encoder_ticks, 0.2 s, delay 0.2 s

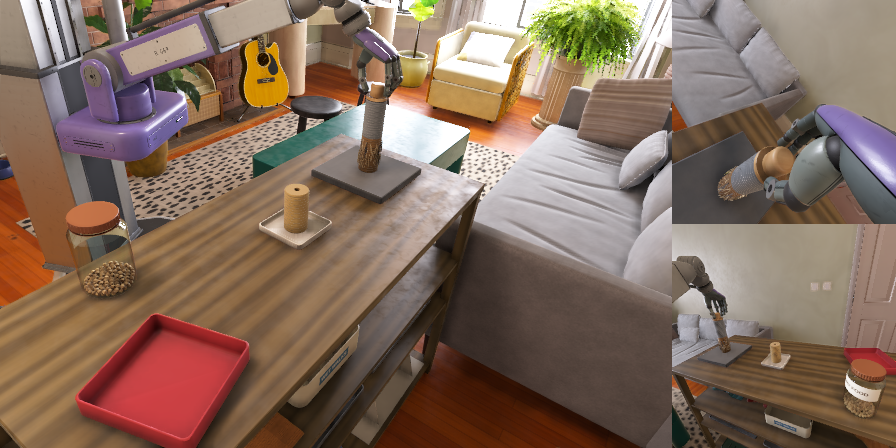R joints 8 113 180 4 -77 -7, 755 -80 231, 0 1 -100, 100 -1 0, 40, tips 15 20 122, 21 76 123, 3 74 123, -13 71 119, -27 72 108. Torso joints 414. Base. Camera 841 -1162 568, -12 82 -56, 98 19 7
2134,3334,180,2091,1175,1973,40,15,20,122,21,76,123,3,74,123,-13,71,119,-27,72,108,414,0,0,2048

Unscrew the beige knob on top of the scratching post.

2036,3323,201,1719,1051,2573,39,15,21,122,21,75,123,4,74,122,-12,75,119,-28,77,108,414,0,0,2048
